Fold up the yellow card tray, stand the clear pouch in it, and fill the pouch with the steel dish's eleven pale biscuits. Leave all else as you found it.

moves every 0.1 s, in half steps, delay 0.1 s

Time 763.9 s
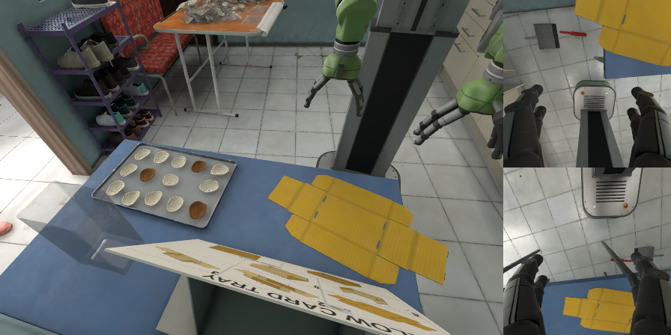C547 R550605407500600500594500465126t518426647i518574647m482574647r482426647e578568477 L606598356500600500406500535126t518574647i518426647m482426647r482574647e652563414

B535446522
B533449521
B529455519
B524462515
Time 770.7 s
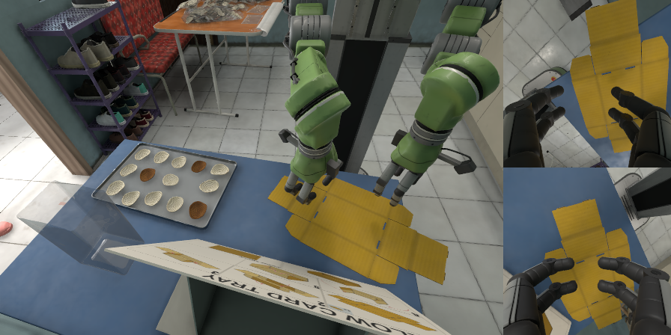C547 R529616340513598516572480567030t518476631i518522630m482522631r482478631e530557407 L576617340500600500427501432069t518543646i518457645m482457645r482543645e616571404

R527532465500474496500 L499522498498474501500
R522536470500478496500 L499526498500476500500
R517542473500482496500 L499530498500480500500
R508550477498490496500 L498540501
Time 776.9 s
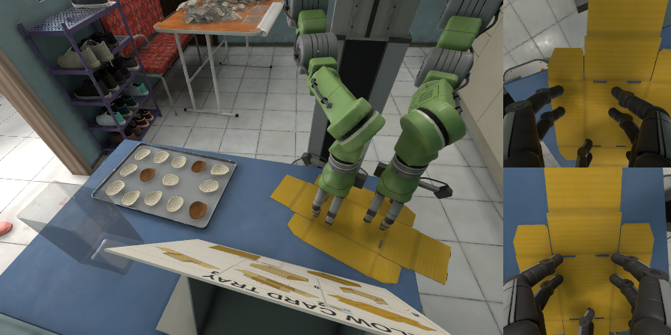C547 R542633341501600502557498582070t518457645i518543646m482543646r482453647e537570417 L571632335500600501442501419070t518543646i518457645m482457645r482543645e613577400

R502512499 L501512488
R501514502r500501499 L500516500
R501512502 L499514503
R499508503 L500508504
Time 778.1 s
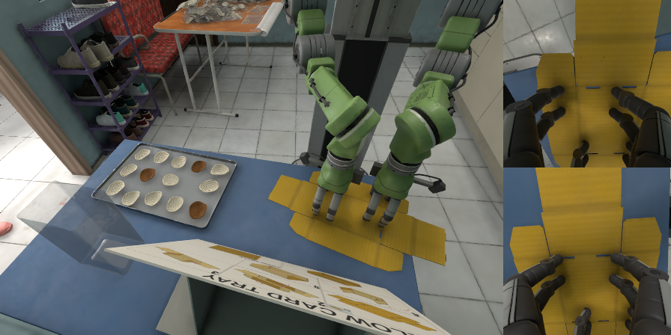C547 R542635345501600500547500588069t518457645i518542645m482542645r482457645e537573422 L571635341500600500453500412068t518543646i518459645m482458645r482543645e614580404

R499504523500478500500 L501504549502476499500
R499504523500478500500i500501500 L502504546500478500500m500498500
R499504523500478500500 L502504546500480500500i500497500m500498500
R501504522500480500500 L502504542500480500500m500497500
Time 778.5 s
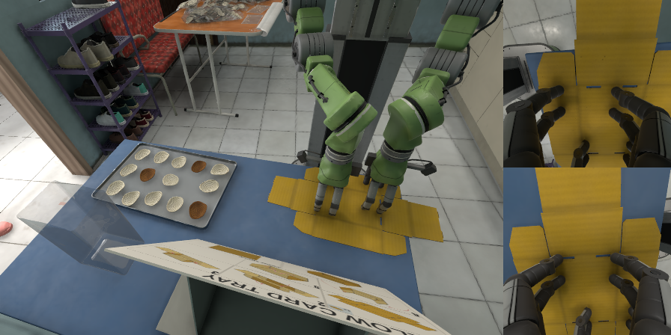C547 R542635349501600500532500595069t518457645i518542645m482542645r482457645e537573426 L572635350500600500467500406069t518543646i518458645m482458645r482543645e617582410

R500504521500484500500 L501504536500482500500i500496500
R500504513499490503500 L500504525
Ri500502500r500501500
R499504503500498500500m500502500
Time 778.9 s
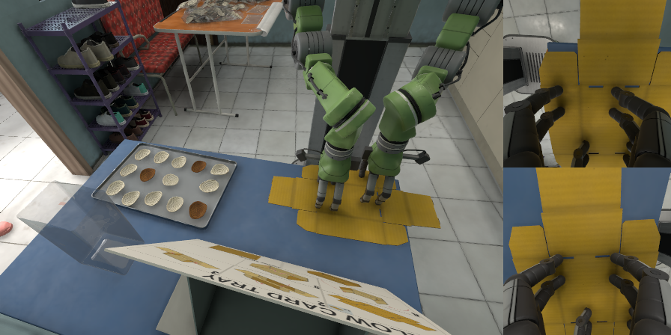C547 R542635352500600500523500597069t518457645i518542645m482542645r482457645e537573429 L572635356500600500476500403071t518543646i518456645m482457645r482543645e620583415

hold
R500504504500500500500
Li500499501
R501504511 L502504508
R502504517500502500500 L503502514502502499500
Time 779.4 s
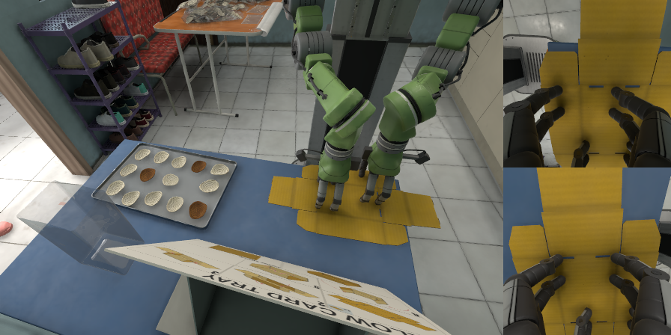C547 R542635352500600500523500597070t518457645i518543645m482543645r482457645e537573429 L572635355500600500476500403071t518543646i518456645m482457645r482543645e620583415

R502504521i500502501 L505502518
R504504525500504500500 L506502520503502501500i500499500m500501500
R504504525 L505502522504504500500
R504504525500504500500 L504502520
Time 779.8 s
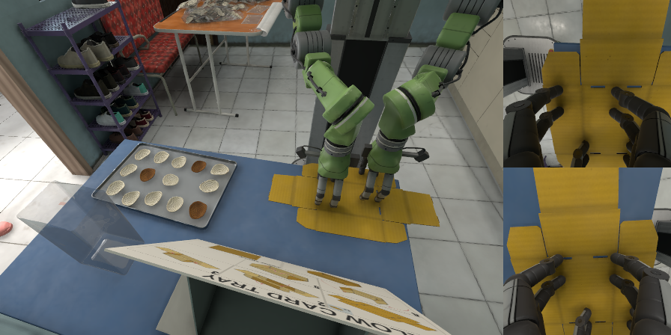C547 R542635355500600500525500597069t518457645i518542645m482543645r482457645e537574432 L572635358500600501475501403071t518543646i518456646m482455645r482544645e621583416

R505504522 L505502518504502498500i500501500r500497501
R504504520500502500500 L504502516504502498500
Ri500504501
Ri500505501m500499500 Lr500496501
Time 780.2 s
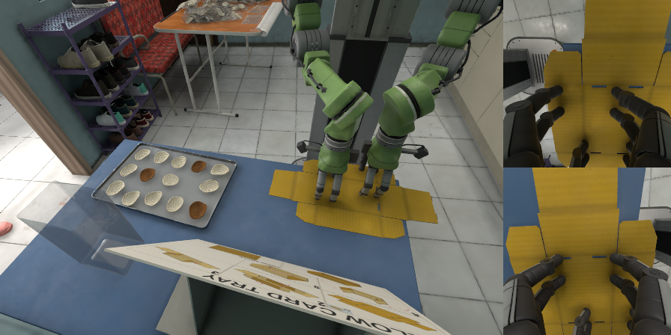C547 R543635359500600500527500596068t518457645i518541645m482544645r482457645e537574436 L573635361501600503473503404071t518543645i518456646m482456645r482545645e622583418

hold
hold
R500494504t500504494i500497493m500494493r500505493 L503492505r500496500
R501484502500500500500t500509489i500490485m500489485r500511485 L503484505r500495500
R496480480504500500500t500511487i500489487m500489487r500511487 L501484506500500500500r500499500
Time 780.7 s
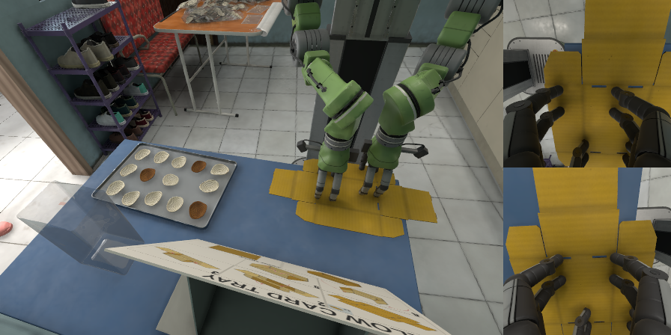C547 R543635359500600500527500596067t518459644i518542644m482541644r482459644e537574436 L573634362501600503473503404070t518543645i518457646m482456645r482543646e622583418

R492486459512498496500t500509491i500490492m500490492r500510492 L501492511r500501500
R490490447515498494500i500491498m500491498r500509498 L504498512498498501500r500502500
R490492444516498496500i500497499m500496500r500505500 L503498510
R490492447514498497500t500503499i500496499m500496500r500504500 L503498510
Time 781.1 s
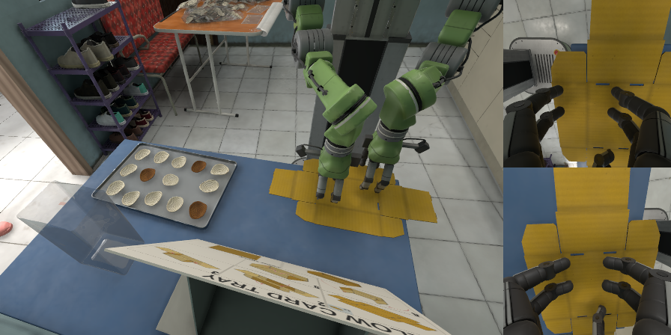C547 R542632352502600507526492596040t518471631i518527631m482527631r482473631e536571425 L574632363500600503474503404070t518543645i518457646m482456645r482542646e623582419

R490492451514498497500t500499502m500499500r500501500 L504498512497500499500
R492498464514498497500t500503498i500491497m500491497r500508497 L502498512497498499500
R494504476513500495500t500503499i500498500m500499500r500501500 L502498512498498501500
R497512486510500497500t500504498i500498499m500497499r500503499 L502498512
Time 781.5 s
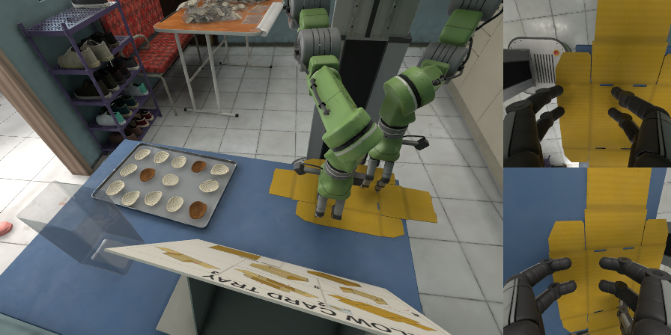C547 R540631342505598519524480595034t518472631i518523630m482523630r482478630e536564407 L574632365501600501474501403070t518543645i518457646m482456645r482542646e625583421

R497516486t500503500i500503501m500503501r500497501 L504498512496500502500
R494518480504500498500t500502501i500502501 L501500506488498502500
R492514472510500497500 L501504502481498503500
R490506464512500496500 L501508502476500506500
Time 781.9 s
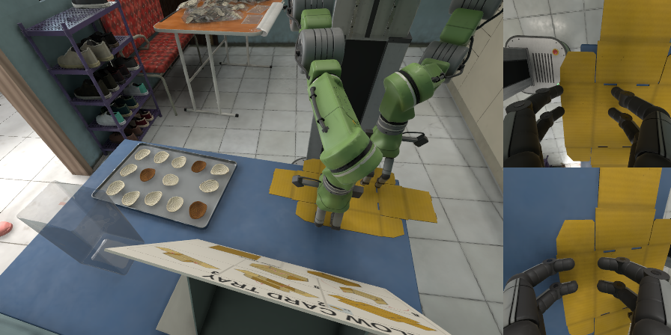C547 R539635338507597525524474594029t518477630i518522630m482522630r482478630e535561399 L574632367499600497475497403070t518543645i518457646m482456645r482542646e627583424

R492500464510500497500 L501508506474500507500
R495496478506500499500 L503504510474500507500
R498496496 L502500508479500507500
R506498524e501528527 L500502504492500502500
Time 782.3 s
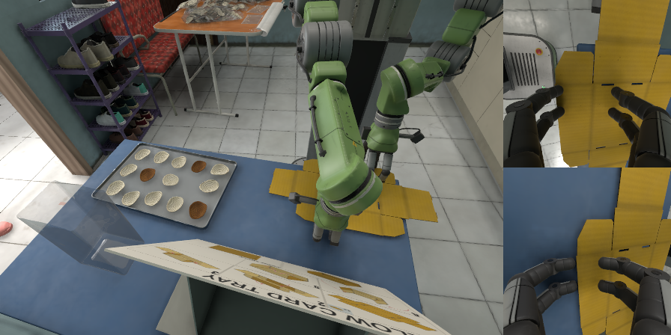C547 R537635332508594534523465591029t518477631i518523630m482523630r482477630e534553385 L574633367495598480476479405070t518543645i518457646m482456645r482542646e634586431

R511500542 L500504500510500497500
R508498536 L497504495524500494500i500500499
R505494522 L497504495532500492500
R502486512500500500500 L498508496534500491500
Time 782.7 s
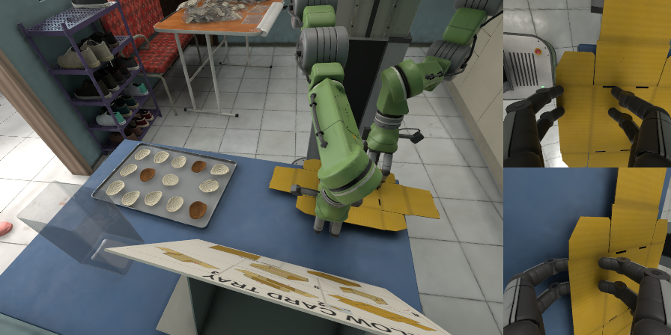C547 R539635338508594533523466591029t518477631i518523630m482523630r482477630e534559392 L575634367496599484476483404070t518543645i518457646m482456645r482542646e632585429

R502480512496500500500 L500512500530500493500
R506470520489500501500 L502512504520500494500r500501500
R509464529484500504500 L504514507
R511466542482500500500t500500499 Lr500502501
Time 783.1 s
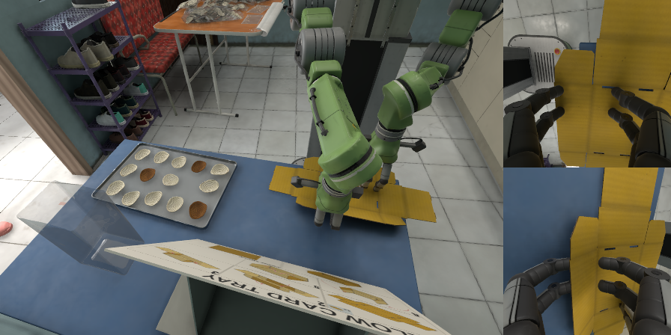C547 R539632340508595529523470593030t518477631i518523630m482523630r482476631e535561399 L574635366500600503476503403070t518543645i518457645m482456645r482542645e625583422

R512474548483500498500r500502499
R512488552487500498500
R515500553
R513510550500500500500r500503499 Lt500498500
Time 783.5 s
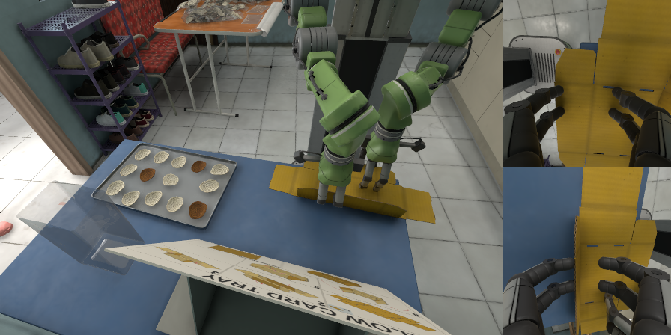C547 R541626348508598517524482595030t518477631i518523630m482523630r482475631e536567416 L574635366501600502475502403071t518544645i518457645m482456645r482543645e625583421

R511518542
R508520532498500501500r500503499 L503512505504500498500t500498500
R505518522
R503514514498500501500 Lt500498500r500503502
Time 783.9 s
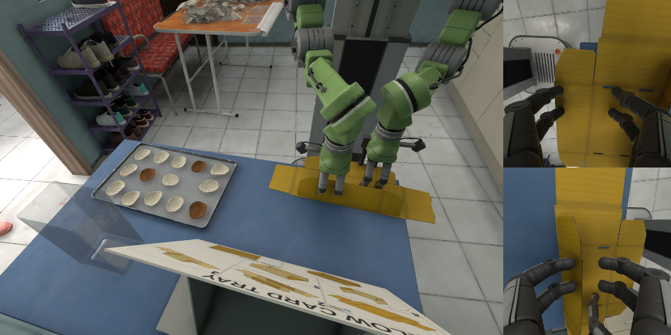C547 R544629358508599515524484596030t518477630i518523630m482523630r482477630e536570425 L574635366500600502475502403070t518544645i518457645m482456645r482542645e625583422

R501512506
hold
R500502504498500501500r500501501 Lt500498500
R506486520488500507500 Lt500499500
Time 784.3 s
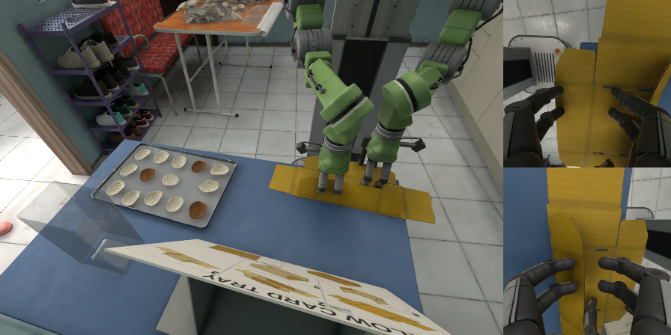C547 R544631359507599514524485596030t518477630i518523630m482523630r482478629e536572428 L574635366500600502475502403069t518542645i518457645m482456645r482543645e625583422

R511474537474500514500r500500501 L503508505t500501500r500503502
R512480552466500516500 L504500507502500499500t500501500
R514496560464500513500r500501500 L504488507499500498500r500504502
R515506562462500509500 L501456502497500499500
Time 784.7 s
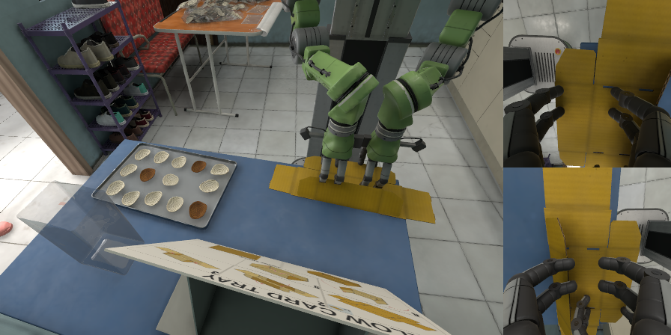C547 R546628365499600498525503597030t518477630i518523630m482523630r482478630e536575443 L574635367500600502475502403069t518542645i518457645m482456645r482543646e625583422

R516508560460500510500r500499500 L498424496497500499500r500499499
R514512556460500510500 L494416476r500497499
R514520552464500508500 L489430454499500498500i500500501r500498499
R512546544472500506500 L481458431r500499499
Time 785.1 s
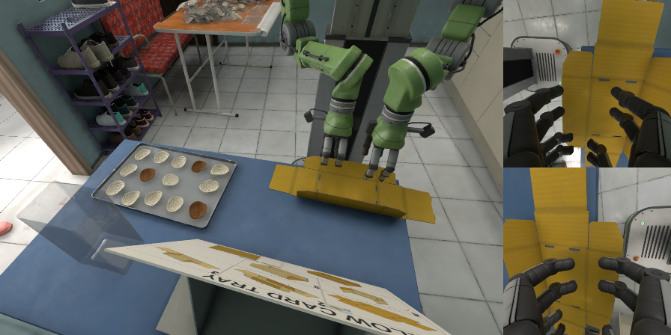C547 R548629375493596473524528593030t518477630i518523630m482523630r482477631e530578468 L574624366500600500475500403069t518542645i518457645m482457645r482545646e624579420

R509566534481500503500 L477484415
R506552520489498501500 L477498406
L478504408498500501500
L482524419
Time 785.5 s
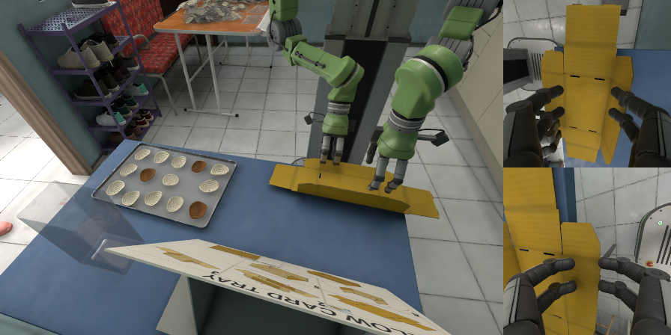C547 R550639383489589457522545587030t518477630i518523630m482523630r482477631e522579479 L570617351501600501475501403069t518542645i518457646m482457645r482543645e614574407

L486550435
Ri500501501 L491574462
L496584484
L499566498
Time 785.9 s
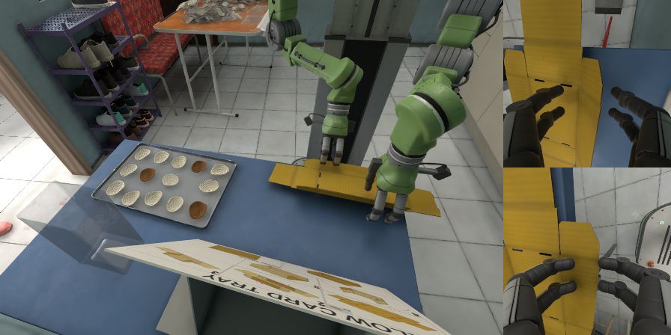C547 R550640383489589456522546586030t518477630i518522630m482523630r482477631e521579479 L566626334501600501475502403069t518542645i518457646m482457645r482543645e609575396

L501538502
L501520502
R500502500i500502502 L501516502
Ri500503503
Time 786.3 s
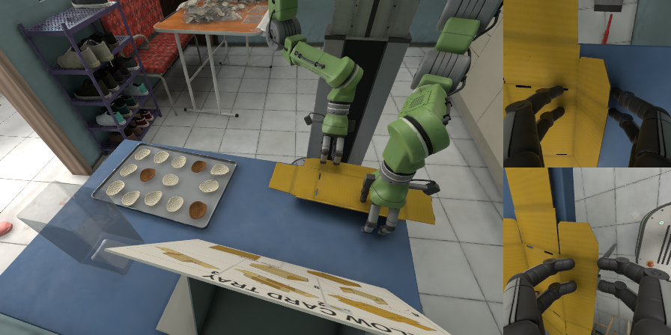C547 R550640383489589456522546586028t518477630i518521629m482523630r482477631e521578479 L566635334501600500475501403069t518542645i518457645m482456645r482543645e609578396

Ri500504503 L502514504m500501500
Ri500505503
Ri500505504
R500504500500502500500i500506504 Li500500501m500501501
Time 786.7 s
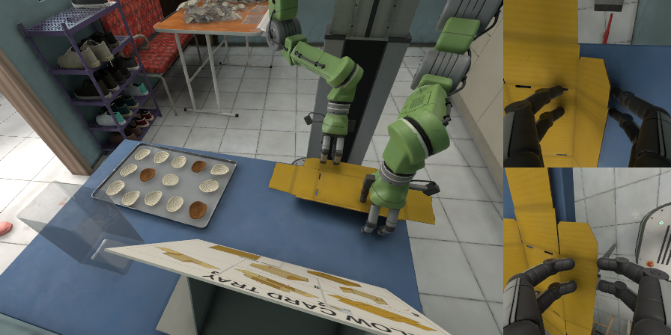C547 R550640383489589456522546586028t518477630i518521629m482523630r482477631e522579479 L566635334501600501475501403069t518542645i518457645m482456645r482543645e609577396

R506500506500508500500 L502516504
R513498511500514500500i500507505 L502518504
R511500508i500502501 L502520504i500500501m500502501
R503504501500504500500i500498498 L502522504
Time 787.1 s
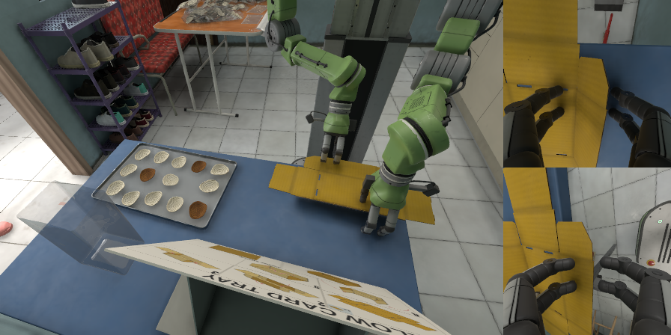C547 R551639385487589456526546585033t518477630i518526633m482523630r482477631e520579478 L566635334501600501475501403070t518542645i518457645m482456645r482543645e609578396

hold
R499502498i500497498 Lm500503501
hold
Ri500499500 Lm500504501
hold
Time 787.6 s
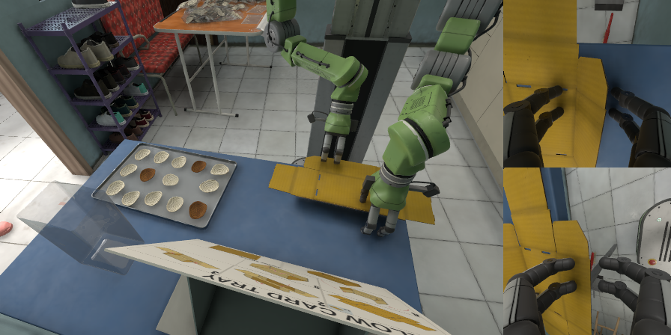C547 R552640385486589456528546584030t518477630i518523631m482523630r482477631e520579477 L566636333500600502475502403070t518542645i518456645m482456645r482543645e609577396

hold
R501500497 Li500502501
R500502496 Li500502502m500505502
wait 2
Lm500506501
hold
R496500488 L503526505
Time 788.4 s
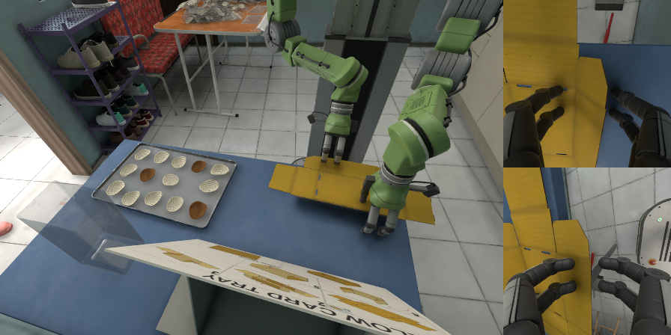C547 R552640385486589456528546584030t518477630i518523631m482523630r482477631e520579477 L566635333500600502475502403070t518542645i518457645m482456645r482543645e609577395

R490500469 L502530504i500502501
R490490460504500498500 L502532504
R494472472512500496500 Lm500506501
R494456480518500495500 L503532505
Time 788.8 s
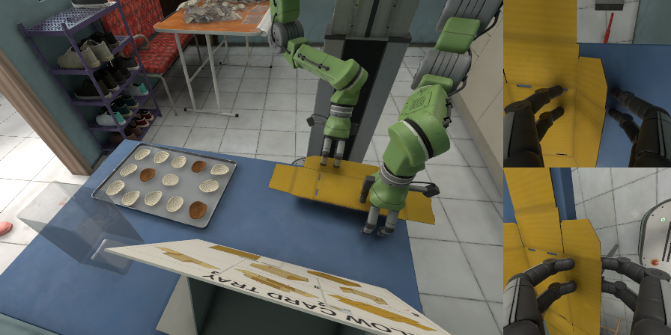C547 R550639380486589457528545585030t518477630i518523631m482523630r482477631e524580475 L566635333500600502475502403070t518542645i518456645m482456645r482543645e608577395

R491448475523500492500m500499500 Li500503502m500507501
R487450464524500490500
R485458451523500488500
R483470443513500491500m500498499 Lr500500501
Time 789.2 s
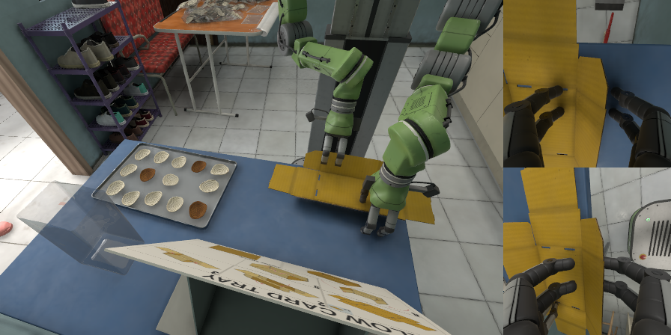C547 R549630376492595470530531590031t518477630i518524631m482524631r482477631e531579467 L566636333500600502475502403070t518542645i518456645m482456645r482543645e608577395

R481484440500500496500i500498499e515496451
R482498444489500501500m500497499e506498474 Lm500507502
R484508452481500508500i500498499m500497499 Lr500501501
R487514459481502508500 Li500504502
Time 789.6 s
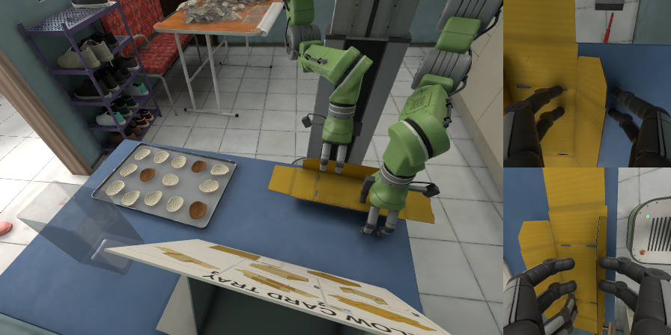C547 R545626364495596473531528591031t518477630i518524631m482524631r482477631e535578456 L566635333500600502475502403070t518542645i518456645m482456645r482542645e608577395

R489516467 Lm500507501
R490518478m500498499
R494520489 Lr500501500
R498518496
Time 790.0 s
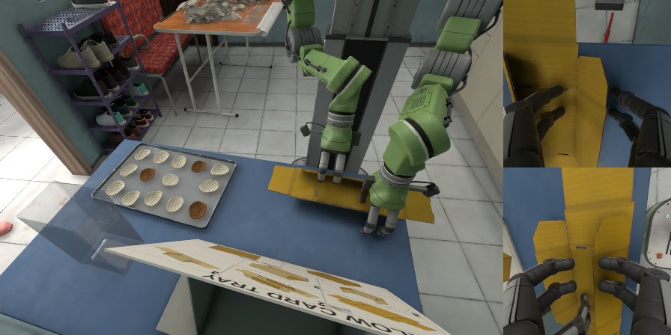C547 R543629358492593465530536588030t518477630i518523630m482522630r482477631e535580454 L566635333500600502475502403070t518542645i518457645m482457645r482543646e608577395

hold
R498510496m500501501
Ri500502502m500502502
Ri500503503m500503502
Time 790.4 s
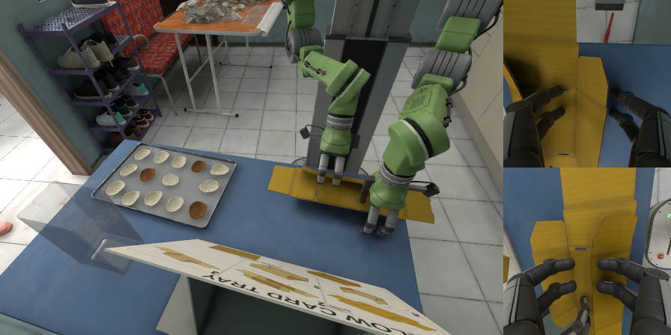C547 R543630358492593465530536588028t518477630i518521628m482520629r482477631e535580455 L566635334500600502475502403069t518542645i518457645m482457645r482543645e608577395

hold
R499498503502498499500i500504504m500504503
R502478512508498498500
R505464527516498496500i500504503m500503502 Lm500506501
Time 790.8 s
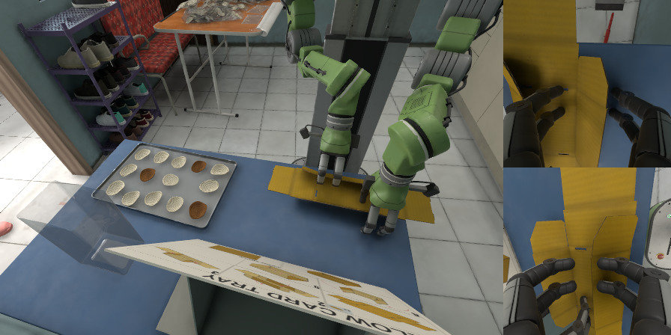C547 R543630358492593465530536588028t518477630i518521629m482522630r482477631e535580455 L566635334500600502475502403069t518542645i518457645m482457645r482543645e608577395

R511466537526498498500m500500499
R515474549532498496500m500499499
R521478561533500494500i500499499
R515482576530500493500i500498498 L500516504496502500500
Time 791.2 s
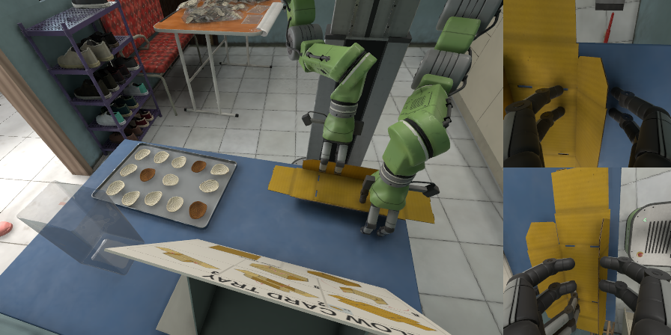C547 R545623366494598480529521593032t518477630i518525632m482524631r482477631e535576453 L566635334500600502475502403070t518542645i518457645m482457645r482543645e608577395

R498488585528500492500 L493482508496508500500
R479494593523500492500 L488446507494510501500i500502501m500505500
R464500598 L491412505i500499499m500499499r500499500
R464504585e497496574 L500412509496502502500i500498499m500495499
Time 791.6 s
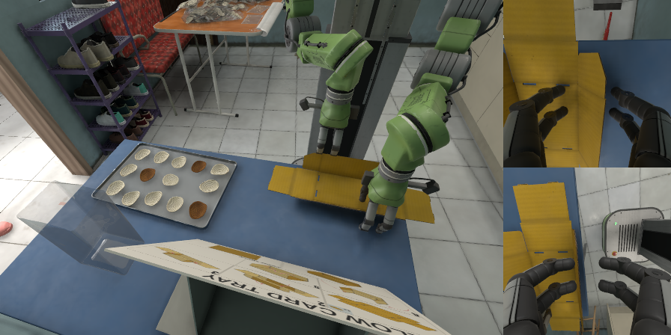C547 R545621383500600498530502595031t518477630i518523631m482523631r482477631e534572460 L564631334501600501471502404067t518542645i518460647m482462646r482544645e608576396

R481504549 L502430512
R495502516 L502456512
L500482504
Lm500499500
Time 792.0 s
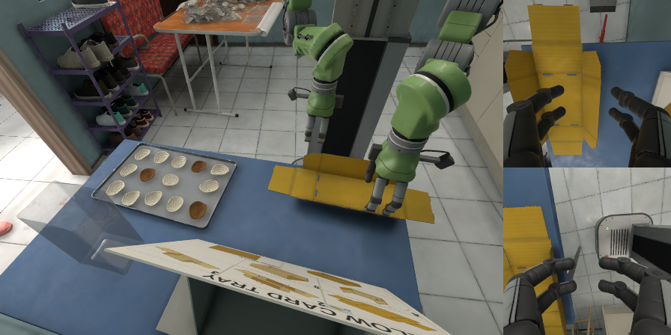C547 R540621395500600499530501595031t518477630i518523631m482523631r482477631e534571470 L564616336500600499470499405069t518542645i518458646m482458645r482543645e608571397

L500500500
hold
hold
hold
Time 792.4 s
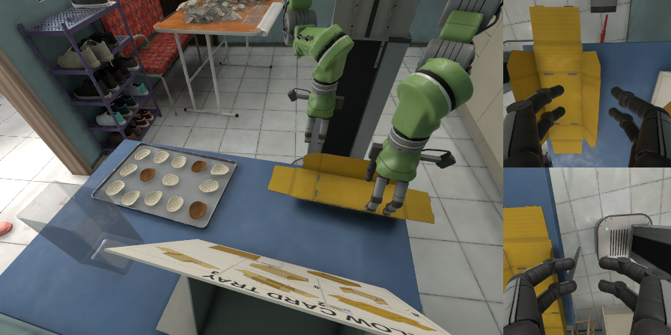C547 R540621394500600500530500595031t518477630i518523630m482523631r482477631e534571470 L564615336500600500470500405069t518542645i518458646m482457645r482543645e608571397

R503500505
hold
R502500504
hold
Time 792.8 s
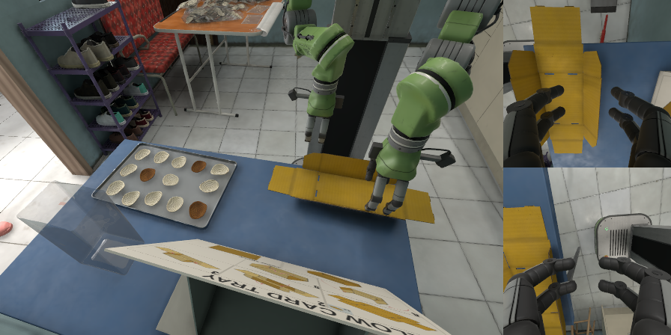C547 R540621395500600500530500595031t518477630i518523630m482523631r482477631e533571471 L564615336500600500470500405069t518542645i518458646m482457645r482543645e608571397

hold
L502498504t500500499i500500499m500500499r500499499
R496504505t500506500i500494500m500494500r500506500 L505498513t500495494i500505492m500506492r500494492
R488506507t500511500i500489500m500489500r500511500e503506505 L507500526t500491489i500511485m500511486r500489486
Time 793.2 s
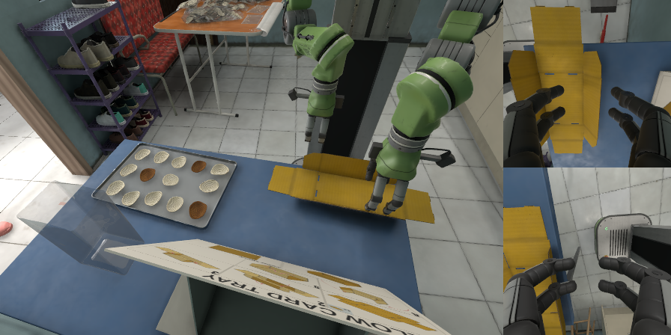C547 R540621395500600500530500595030t518477630i518523630m482523631r482477631e533571471 L564615336500600500470500405068t518542644i518458645m482458644r482542645e608571397

R487508509t500503499i500494498m500494498r500506498e506510506 L508500532t500488487i500511487m500511487r500489487
R489510508500498500500t500498500i500499500m500499500r500501500e505512504 L509500534i500510493m500510493r500490493
R489512506t500500501i500496500m500497500r500503500e504508503 L510498531t500495496i500510498m500510498r500490498
R491514505t500502501i500496501m500496501e504506503 L510500531t500498499i500511499m500512499r500489499
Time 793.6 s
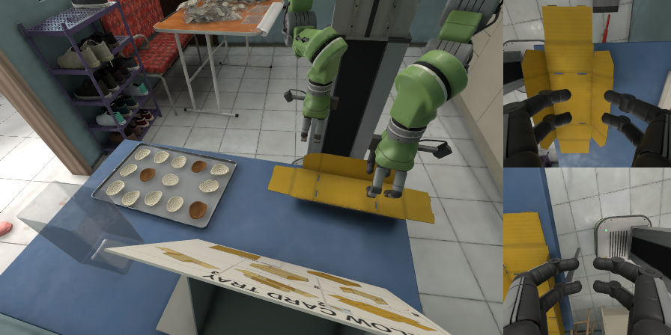C547 R538623396501600500529500596018t518482630i518516630m482516630r482484630e534573472 L566615343500600500470499405041t518529631i518472631m482472631r482528631e611573401

R495516503t500505500 L510500531t500496500i500513500m500512500r500487500
R498518501t500503498i500497498m500496498r500504498 L508502532t500495500i500511500m500511500r500489500
R500518500t500508495i500488493m500488493r500512493 L507504530t500494500i500505500m500505500r500495500
R498518501t500499500i500499500m500499500r500501500 L508508528t500491500i500503500m500504500r500496500
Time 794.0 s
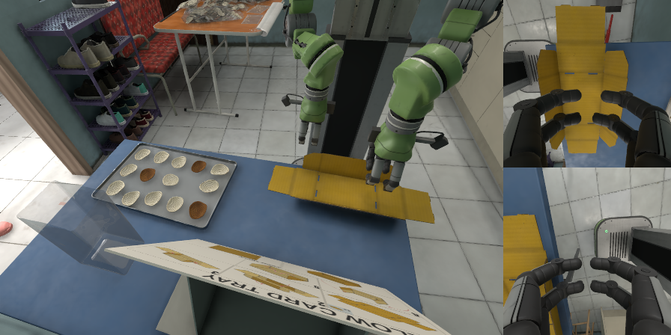C547 R536627396501600500529500596008t518487629i518511629m482511630r482489629e535574473 L567615349500600500470500405023t518524631i518486631m482486631r482514631e613574406

R498518501t500503499i500495498m500495498r500505498 L508518519t500494500i500501499m500501500r500499499
R500516500t500498503i500506504m500505503r500495504 L503528510t500497498i500509496m500508496r500491496
R500512500t500500502 L501532502t500499500i500501500m500501500r500499500
R499506498 L500532500t500495501
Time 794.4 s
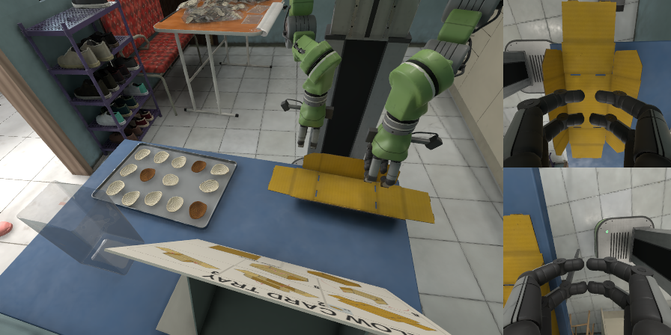C547 R536631396500600500529500596004t518489630i518508629m482508629r482491629e535576473 L568620352500600500470500405011t518517630i518491629m482491629r482509629e615577409

R499502498 L501536502500498500500t500497500i500498501r500502501e505508504
Rr500499500 L502542504t500494497i500507496m500507496r500493496
R501500502 L501546502t500498500i500499500m500499500r500501500
L501546502
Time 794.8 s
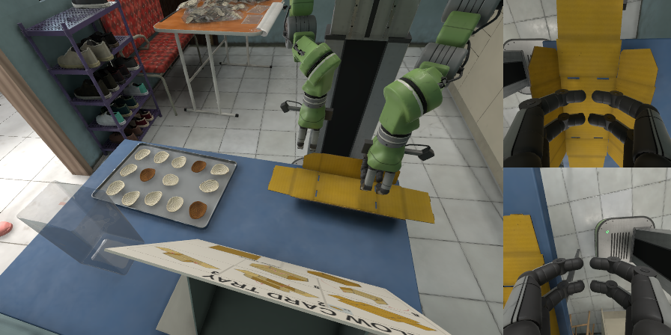C547 R536631396500600500529500596008t518488631i518512631m482511630r482488631e535576473 L568628352500600500471501404004t518512629i518492629m482492629r482508628e616579410

L501542502
L501538502
L501530502
L503522501
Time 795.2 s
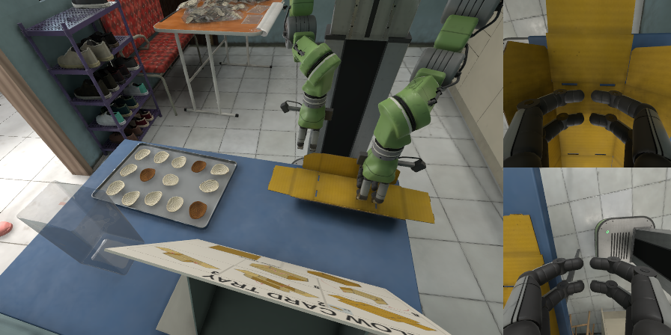C547 R536631396500600500529500596008t518488631i518512631m482511630r482488631e535576473 L568637352500600500471500404008t518512631i518488630m482488630r482512630e617582411

L503516501
L501512502
hold
Li500500501m500500501r500501501
